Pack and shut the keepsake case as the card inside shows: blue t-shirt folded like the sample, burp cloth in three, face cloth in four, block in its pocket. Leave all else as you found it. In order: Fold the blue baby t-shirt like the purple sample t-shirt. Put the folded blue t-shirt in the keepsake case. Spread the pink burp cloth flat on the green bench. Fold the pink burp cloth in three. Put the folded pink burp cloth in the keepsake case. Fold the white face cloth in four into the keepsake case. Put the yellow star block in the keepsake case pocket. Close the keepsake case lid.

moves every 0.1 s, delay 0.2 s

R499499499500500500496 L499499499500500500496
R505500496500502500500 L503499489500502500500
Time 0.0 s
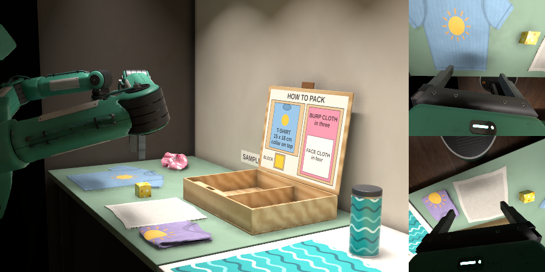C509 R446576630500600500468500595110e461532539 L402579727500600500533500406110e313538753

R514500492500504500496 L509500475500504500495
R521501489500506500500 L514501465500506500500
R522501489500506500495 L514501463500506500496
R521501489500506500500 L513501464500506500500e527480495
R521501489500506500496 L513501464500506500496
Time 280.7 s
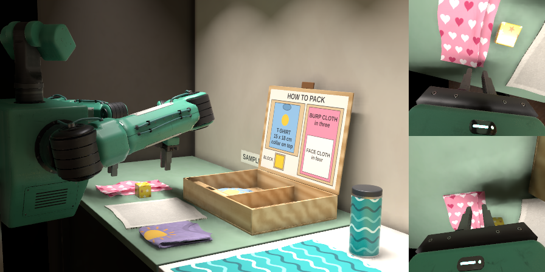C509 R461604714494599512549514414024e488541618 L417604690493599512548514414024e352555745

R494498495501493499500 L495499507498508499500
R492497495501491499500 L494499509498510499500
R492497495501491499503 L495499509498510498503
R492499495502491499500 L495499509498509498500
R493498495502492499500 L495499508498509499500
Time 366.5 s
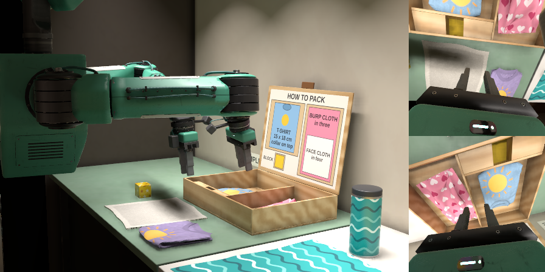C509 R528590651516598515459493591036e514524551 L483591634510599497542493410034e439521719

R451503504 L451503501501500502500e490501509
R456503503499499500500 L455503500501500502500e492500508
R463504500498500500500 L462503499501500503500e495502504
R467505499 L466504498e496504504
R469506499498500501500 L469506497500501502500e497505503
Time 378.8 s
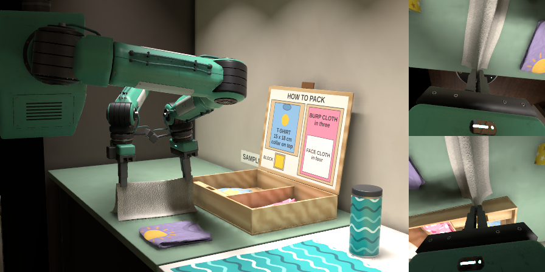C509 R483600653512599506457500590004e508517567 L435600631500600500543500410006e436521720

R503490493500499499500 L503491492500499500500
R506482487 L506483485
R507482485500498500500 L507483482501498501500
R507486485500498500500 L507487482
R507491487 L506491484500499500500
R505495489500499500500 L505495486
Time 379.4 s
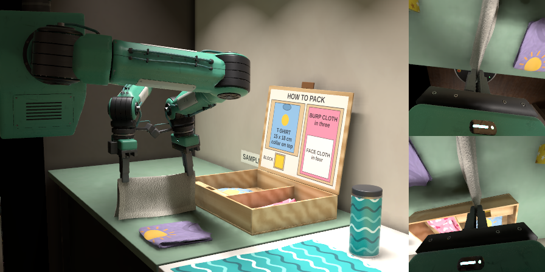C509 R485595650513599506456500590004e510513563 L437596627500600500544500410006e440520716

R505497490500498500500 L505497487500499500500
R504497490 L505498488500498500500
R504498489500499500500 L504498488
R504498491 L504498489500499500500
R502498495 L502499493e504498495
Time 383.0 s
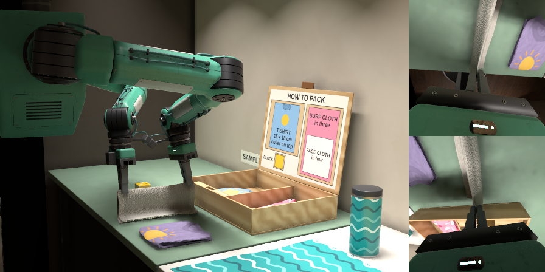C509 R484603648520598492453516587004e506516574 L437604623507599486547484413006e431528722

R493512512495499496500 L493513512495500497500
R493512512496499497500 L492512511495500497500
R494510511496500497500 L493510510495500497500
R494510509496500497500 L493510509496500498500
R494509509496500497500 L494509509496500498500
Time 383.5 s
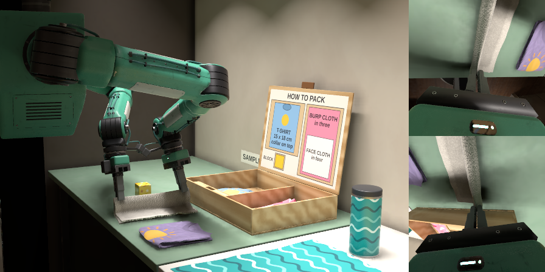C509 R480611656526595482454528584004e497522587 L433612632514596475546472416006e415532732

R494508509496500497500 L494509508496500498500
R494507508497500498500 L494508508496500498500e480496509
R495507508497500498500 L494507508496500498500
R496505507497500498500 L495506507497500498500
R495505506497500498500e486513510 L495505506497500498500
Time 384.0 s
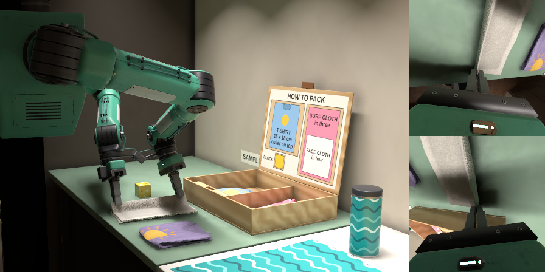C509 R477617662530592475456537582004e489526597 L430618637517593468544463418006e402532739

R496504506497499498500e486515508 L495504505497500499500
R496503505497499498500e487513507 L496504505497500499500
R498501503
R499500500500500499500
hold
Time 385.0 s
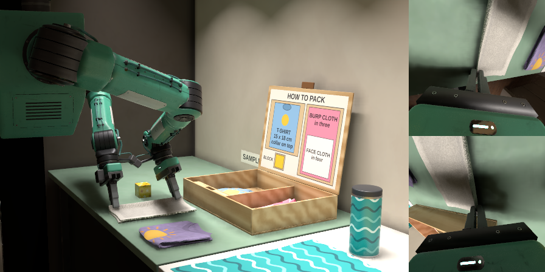C509 R475620666533589469457544579004e481532603 L428621642520590462543457421006e393531742

R498499500
R498499500 L498499501
R498499501 L498499502
R498499502501500500500 L497499502501500500500
R497499504 L497500503
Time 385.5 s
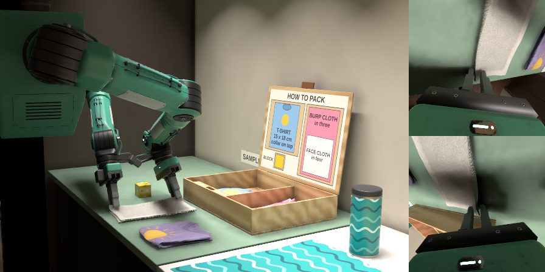C509 R474620667533589469457544579016e480532603 L427621642520590462543456421016e392530742

R497499504501500501500 L496500504501500501500
R496499505501500501500 L496500505502500501500
R496499505501500500503 L496500505
R496499505501500500500 L497500505e492498502
R497499504502500501500 L497499504501500501503
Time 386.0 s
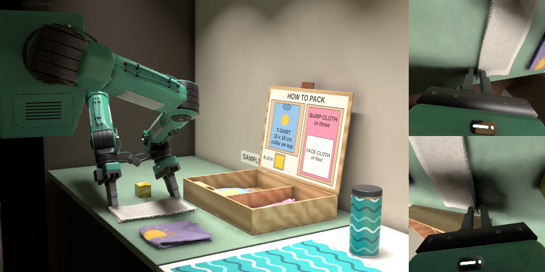C509 R473620670532590470457542580016e479533605 L426621645520591463543458420016e390529743

R497497503503500502500 L497497503503500501500
R498495502504500502500 L497495503504500502500
R498493502504500502500 L497493501504500502500
R498490501504500502506 L498491501504500502506
R499487499506500503500 L499488500506500503500
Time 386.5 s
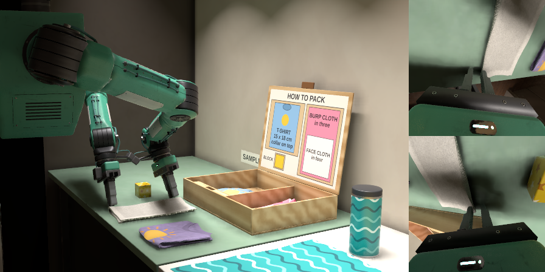C509 R471619672530592474456538581019e479532605 L424620648518593467544462418019e388528744

R500485498507500504505 L500485498508500504505
R501481497508500505500 L501481496508500505500
R501479496508500504500 L501479496508500505500
R500486497505500502500 L501486497
R499495498
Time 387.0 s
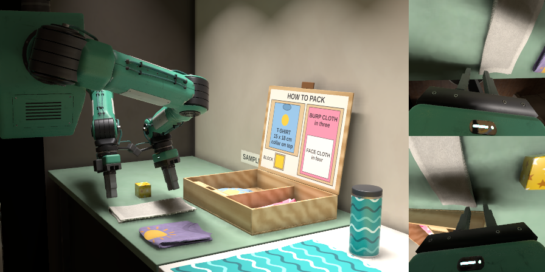C509 R471612673524596485454525585030e487528598 L424613648512597478546475415030e396525743

L499499500
hold
R500499498500501501500
R502498493501504502500 L501498499501504499500e504494500
R504497489502507502503 L502498500501507498503
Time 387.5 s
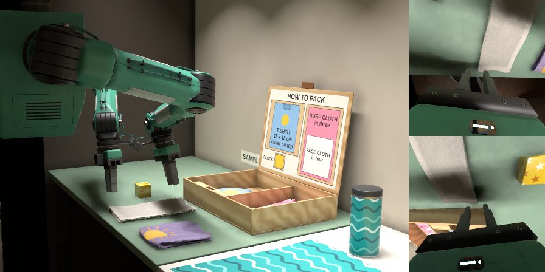C509 R471609672523597489453521586030e490526596 L424610648510598481547479414030e400524742

R505496488503508502500 L502497500500508498500
R504495488503509503503 L502497500500508497500
R504495488503509503500 L502497500500508497500
R504496488503509503500 L503498500501508498503e499497501
R503497488503508503500 L503498501501508498500
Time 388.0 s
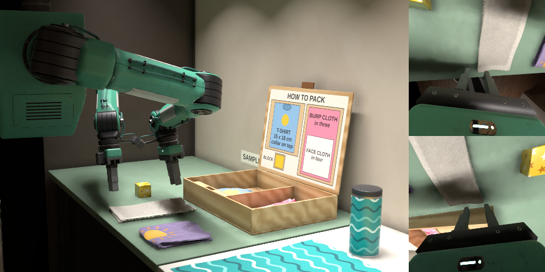C509 R473607668517598490464516592035e494526590 L426609648511598481535478409033e400521742

R503497488503508502503 L503498501500508498500
R503497488503509502500 L503498500500509497500e497497502
R502497488503509503500 L503498500500509497504
R502497488503509503500 L503498500501508498500
R502496489503508503503 L503497501501508498500
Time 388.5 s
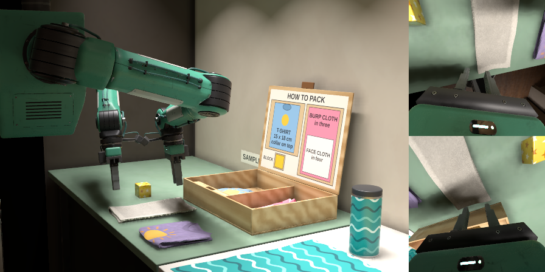C509 R476606662511599494479509597038e500527581 L428608649512597479519477405036e400519743

R501497489502508503500 L503498500500508498500e496497502
R501498489502509503500e505506484 L504499500500508497503
R501498490503509502500e505508484 L503499501500508497500e496499500
R501498490503508502504 L504498501501508498500
R500498490503508503500 L504498500501508498500e499498501
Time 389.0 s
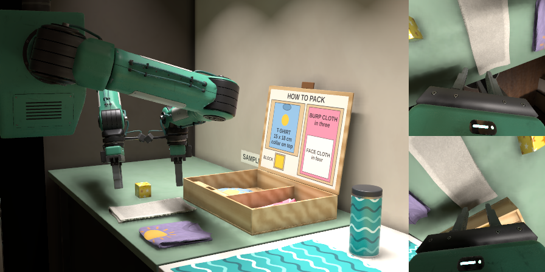C509 R477605656505600497495503600041e503529572 L430607650513597478503477403043e399518743

R499498490503509503500 L504499500500508497503e497498501
R499498491503509503500 L503499500500508498500e498498501
R499498492503508503503 L504499501500508498500
R499499492503508503500 L504499501500508497500
R499499492503509502500 L504499500501508497504
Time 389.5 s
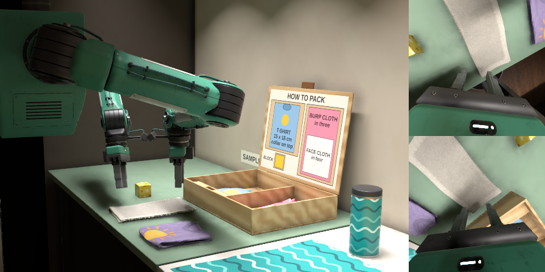C509 R477604652500600502510498599045e506531564 L432607650514596476489478403046e398517744

R498499493503509502500 L504499500501508498500
R497499493503509503504 L505499501501509498500e501498500
R495500490502512504500 L507500501501512496500
R492500488502515504500 L510500501501515495504e501497501
R490501486502516504500 L513500501501516494500e505495499
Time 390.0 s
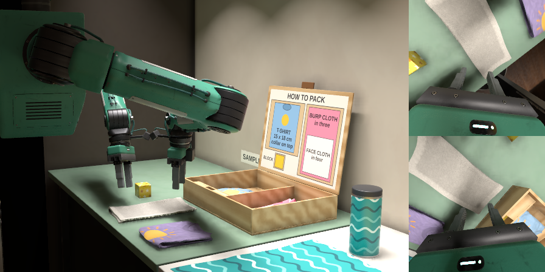C509 R476604648496600509528493596052e507534556 L435607651514596475471480407050e398515744

R487502485502517505504 L514501501501516494500e509492498
R485502485501517505500 L516501500502516494500e509496498
R483503485501517505500 L517502500502516495504e506502498
R483504485502516504500 L515503500501516495500
R483505486502516504504 L515503500501515494500
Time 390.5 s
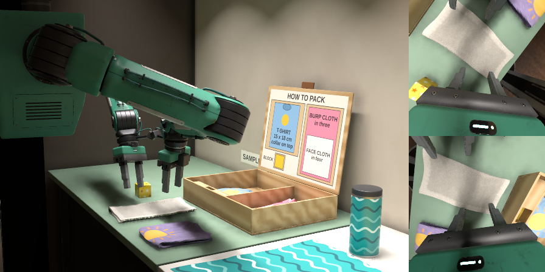C509 R470605641491599514557494582056e507540547 L442607653516595473442486419054e401513743

R485506488501517505500 L514503500502515494500
R488506489501517505500 L511503499502516494504e509498497
R491506492502516504500 L508504499501516494500e505502497
R494508495502515504500 L505506499501515495500e501506499
R496512497501510503500 L502510499501509497500e498513499
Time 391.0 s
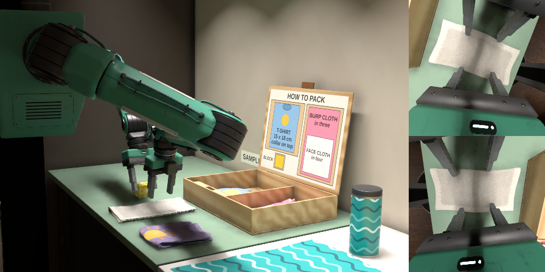C509 R462608634487597520580498560060e504547538 L450609653517594470420495440062e405512742

R498516499 L499515499
R500517499 L499517499
R499518499 L500518499
R499515499 L499515499
R499510499 L499510499
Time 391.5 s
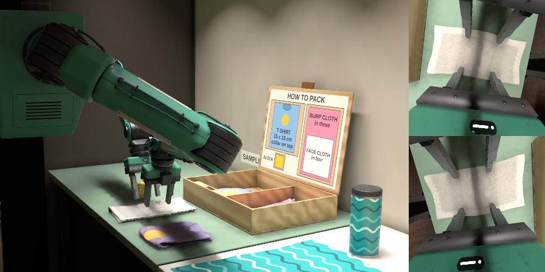C509 R461615633487596524588501547060e501553534 L452616653517593469412500452062e405518741

R499507499 L499506499
R500505499 L499505499
R500503499
hold
L499501500500500500500
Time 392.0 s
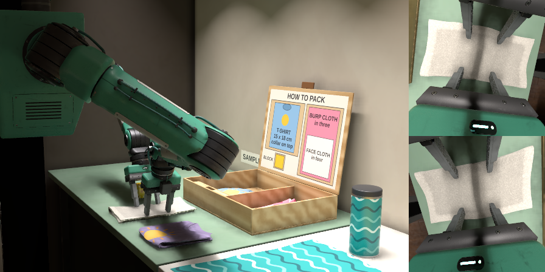C509 R461621633487596524588500547060e499556534 L452622653517593469412500452062e406522740

hold
R500500499500500500490 L499501500500500500490
L499501500501500500490
L499501500501500500490
R499500499500500499497 L499500499500500500497
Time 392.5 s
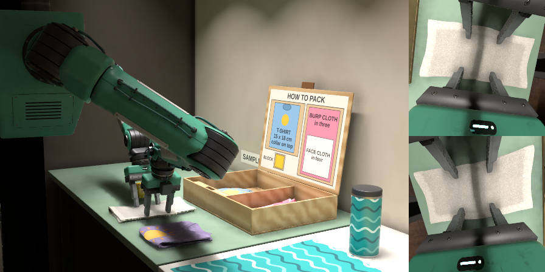C509 R461622633487596524588500547060e499556534 L452622653517593468412500453061e405522740

hold
hold
hold
R500500499500500500490 L499501500500500500490
L499501500500500500490
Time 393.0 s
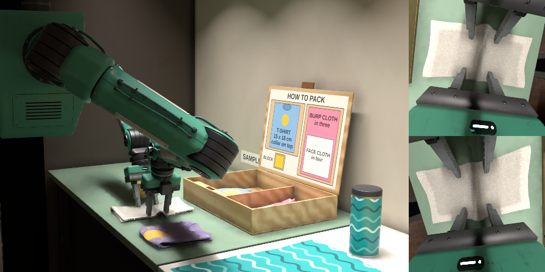C509 R461622633487596524588500547047e499556534 L452622653518593468412500453050e405522740

R500500499500500500497 L499501500501500501497
R500500499500500500490
hold
R499500499500500500509
hold
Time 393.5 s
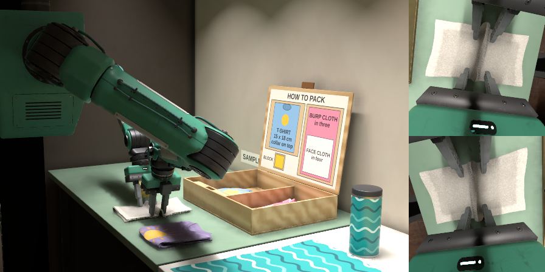C509 R461622633487596524588500547028e499556534 L452622653517593468412500453037e406522740

hold
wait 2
R500500499500500500490 L499501499500500500490
R500500499500500500490 L499501499500500500490
R500501499500500499490 L499501500500499500490
R500501499500500499497
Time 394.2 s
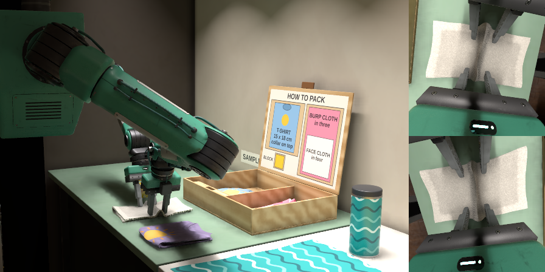C509 R461622633487596524588500547036e499556534 L452622653517593468412500453035e406522740

R499500499500500500500
hold
R500500499500500500490 L500501500501500500490
R500501499500500500490 L499501500501500500490
R500501499500500500497 L499501499500500500495
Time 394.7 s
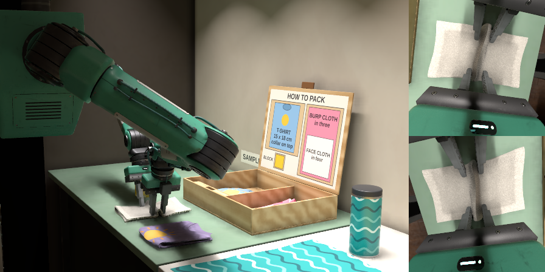C509 R461622633487596524588500547024e499556534 L452622653517593468412500452026e405522740

hold
hold
hold
R500501499500500499493 L500501500501500500493
R500501499500500499493 L500501500501500500493
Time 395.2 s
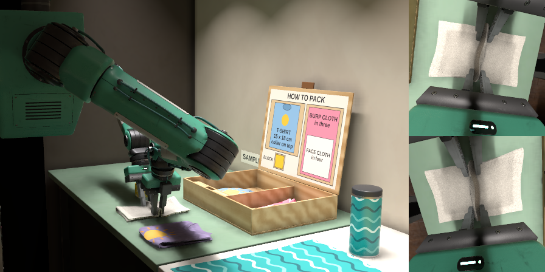C509 R461622633487596524588500547014e499556534 L452622653517593468412500452015e405522740

R500501499500500500495 L499502500500500500495
R500501499500500500495 L499502500500500500495
R500501499500500500495 L499501500501500500495
R500501499500500500495 L500501500501500500495
L500502500500500500495
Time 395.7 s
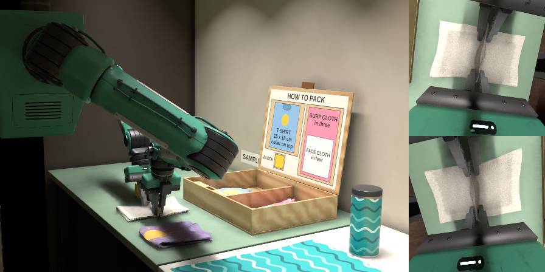C509 R461621634487596524588500547009e499556534 L452622653517593468412500452010e405522740

hold
hold
hold
R500494498500500499500 L499495500501500500500
R500487498500500498500 L499488500501500499500
R500484499501500498500 L499484499501500498500
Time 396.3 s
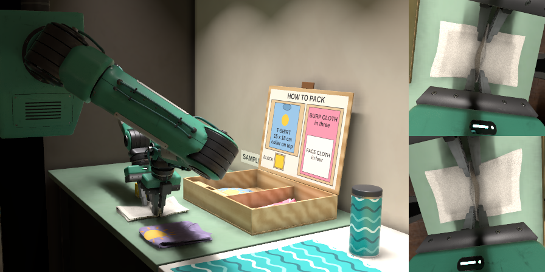C509 R461621634487596524588500547009e499556534 L452622653518593468412500452009e405522740

R499483499501500498500 L499482499
R500482498 L499482499502500499500
R500482499501500498500 L499483499502500499500
R500483499 L500484500501500498500e500488502
R500485499 L500485500e499489502
